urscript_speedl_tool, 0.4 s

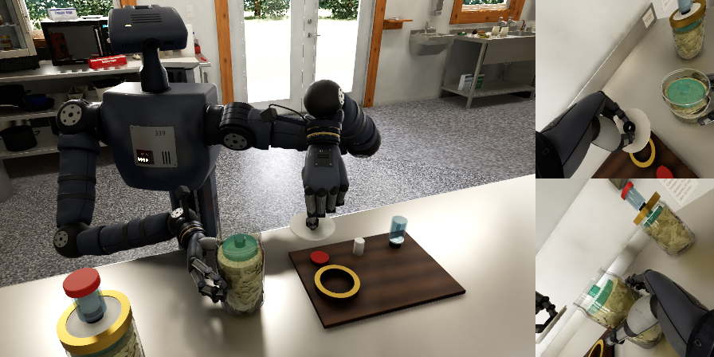R -73 480 521, 93 0 -37, -37 0 -93, 96, tips 15 -12 123, 21 106 124, 4 106 125, -12 107 122, -28 103 103. L 77 374 529, 0 100 0, 8 0 100, 10, tips 15 -28 124, 15 -61 126, 7 -45 62, -10 -43 56, -22 -41 51. Camera 568, -1 48 88, 100 2 0

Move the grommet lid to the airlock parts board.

speedl(in_tool([0.000, 0.000, 0.000, 0.00, 0.00, 0.00]), a=5) # right
rq_move(0) # right
set_thumb([0.000, 0.000, 0.000]) # right
set_index([0.000, 0.000, 0.000]) # right
set_middle([0.000, 0.000, 0.000]) # right
set_ring([0.000, 0.000, 0.000]) # right
set_little([0.000, 0.000, 0.000]) # right
speedl(in_tool([-0.193, 0.034, 0.130, 0.00, 0.00, 0.00]), a=5) # left
rq_move(255) # left
set_thumb([0.000, 0.000, 0.000]) # left
set_index([0.000, 0.000, 0.000]) # left
set_middle([0.000, 0.000, 0.000]) # left
set_ring([0.000, 0.000, 0.000]) # left
set_little([0.000, 0.000, 0.000]) # left
